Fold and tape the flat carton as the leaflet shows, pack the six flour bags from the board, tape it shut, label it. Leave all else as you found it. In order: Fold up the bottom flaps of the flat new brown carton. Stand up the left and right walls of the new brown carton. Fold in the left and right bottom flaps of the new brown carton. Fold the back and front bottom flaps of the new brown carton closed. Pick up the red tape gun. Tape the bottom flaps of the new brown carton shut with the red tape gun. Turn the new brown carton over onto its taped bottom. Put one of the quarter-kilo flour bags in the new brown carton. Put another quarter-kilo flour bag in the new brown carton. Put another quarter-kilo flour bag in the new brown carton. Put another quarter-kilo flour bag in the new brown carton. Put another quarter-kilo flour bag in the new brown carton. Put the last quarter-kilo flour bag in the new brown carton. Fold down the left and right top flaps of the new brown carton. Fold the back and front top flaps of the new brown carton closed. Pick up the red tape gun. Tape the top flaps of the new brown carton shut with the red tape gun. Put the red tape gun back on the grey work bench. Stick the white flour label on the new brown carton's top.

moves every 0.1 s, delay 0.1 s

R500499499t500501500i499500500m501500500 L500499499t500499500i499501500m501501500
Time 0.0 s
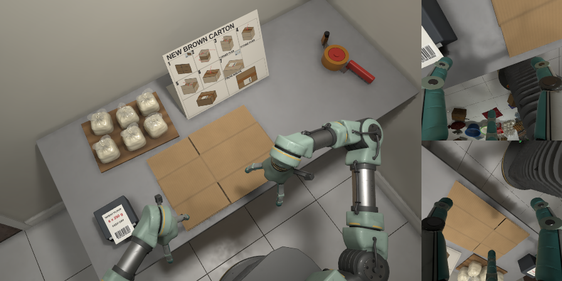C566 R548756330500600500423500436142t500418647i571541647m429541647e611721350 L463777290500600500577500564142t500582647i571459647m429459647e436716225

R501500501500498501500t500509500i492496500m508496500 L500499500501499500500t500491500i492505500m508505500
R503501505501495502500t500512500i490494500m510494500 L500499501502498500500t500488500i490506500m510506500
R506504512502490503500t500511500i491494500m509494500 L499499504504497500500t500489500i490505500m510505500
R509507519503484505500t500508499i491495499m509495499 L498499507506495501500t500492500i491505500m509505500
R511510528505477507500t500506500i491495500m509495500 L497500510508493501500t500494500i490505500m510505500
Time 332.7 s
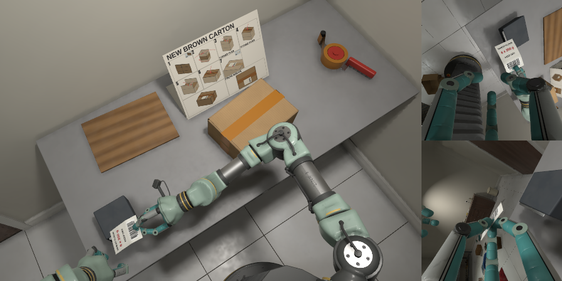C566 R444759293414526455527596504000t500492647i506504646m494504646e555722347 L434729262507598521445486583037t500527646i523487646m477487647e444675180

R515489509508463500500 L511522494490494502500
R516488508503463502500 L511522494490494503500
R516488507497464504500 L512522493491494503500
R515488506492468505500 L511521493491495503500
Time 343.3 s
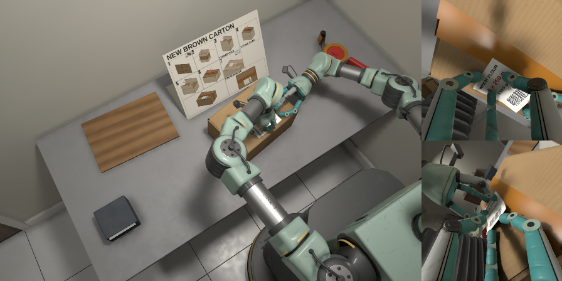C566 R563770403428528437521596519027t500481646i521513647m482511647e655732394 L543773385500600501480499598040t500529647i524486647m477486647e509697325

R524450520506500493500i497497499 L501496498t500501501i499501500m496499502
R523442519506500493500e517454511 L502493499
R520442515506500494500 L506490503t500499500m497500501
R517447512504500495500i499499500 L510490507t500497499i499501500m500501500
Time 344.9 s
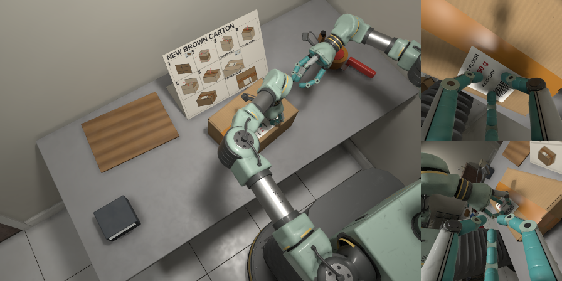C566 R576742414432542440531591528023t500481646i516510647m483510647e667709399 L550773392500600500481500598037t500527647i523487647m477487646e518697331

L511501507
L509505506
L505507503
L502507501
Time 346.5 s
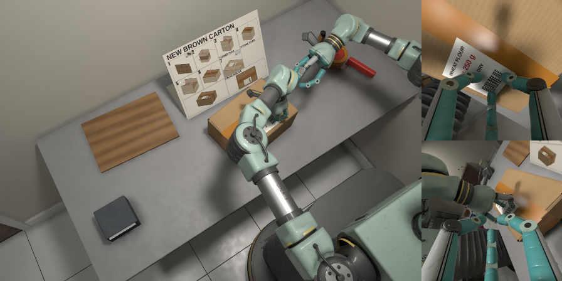C566 R576742414432542440531591528024t500480646i517510647m483510647e667709399 L554773395500600500481500598039t500528647i524486646m476486647e523697334

R503493500i504502500m497502500 L486456485m497498499
R506491502t500493500i506503500m494503500 L480449480t500507500i506497500m495497499
R507488504t500496500i504502500m496502500 L475445476t500504500i504498500m497498500
R509487506t500492500i507504500m492504500 L470442472t500508500i507496500m493496500
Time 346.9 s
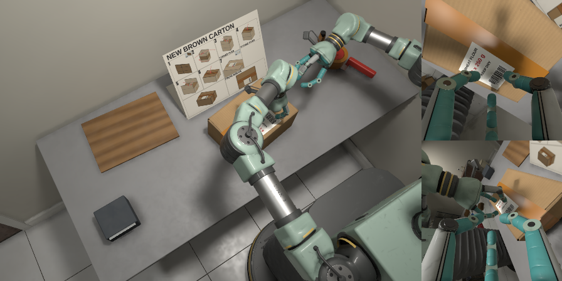C566 R577741415431542440531591528035t500474646i522513647m478513647e667709399 L551761392500600500481500598050t500533647i528484647m471484646e518689330

R510485507 L468442470
R510486506 L469445470
R509487505 L472451472
R507489503 L478462478i501499500
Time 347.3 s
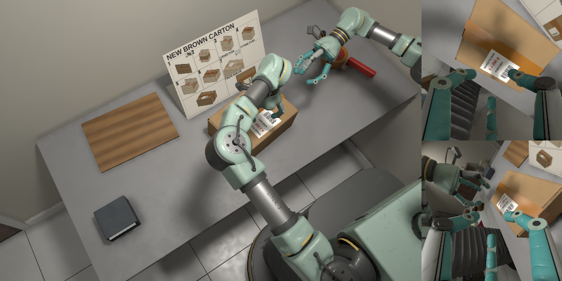C566 R579737417432542440531591528050t500467646i528516647m471516647e668707400 L541744384500600501481499598065t500541647i535480647m465480646e509677321

R505492502 L484472484
L491483490
R501497500
hold
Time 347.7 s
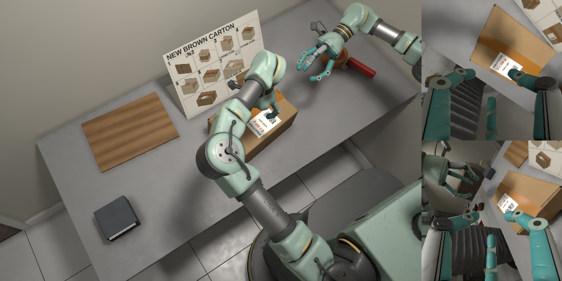C566 R581735419431542440531591528051t500466646i529517647m470517647e668705400 L536734379500600500481500598066t500541647i535479647m464480646e505671315

hold
hold
hold
hold
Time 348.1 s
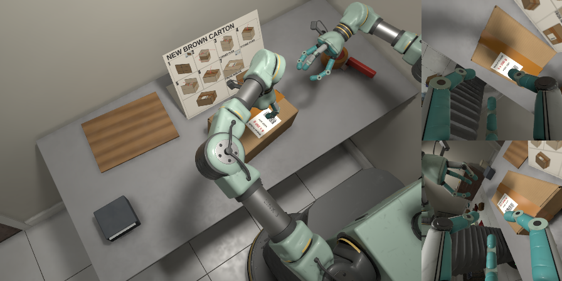C566 R581735419432542440531591528051t500466646i529517647m470517647e668705400 L535734378500600500481500598066t500541647i535479647m464480646e504670314

hold
hold
hold
hold
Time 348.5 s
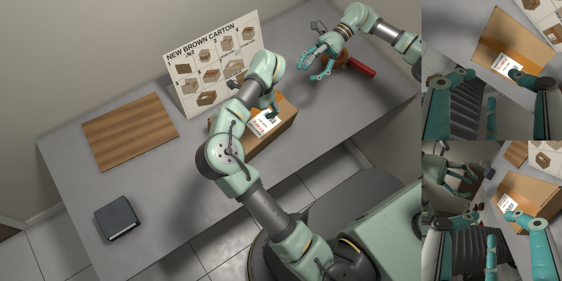C566 R581735419432542440531591528051t500466646i529517647m470517647e668705400 L535734378500600500481500598066t500541647i535479647m464480646e504670314

hold
hold
hold
hold
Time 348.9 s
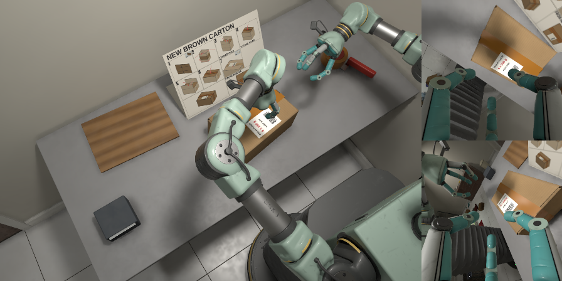C566 R581735419432542440531591528051t500466646i529517647m470517647e668705400 L535734378500600500481500598066t500541647i535479647m464480646e504670314

done
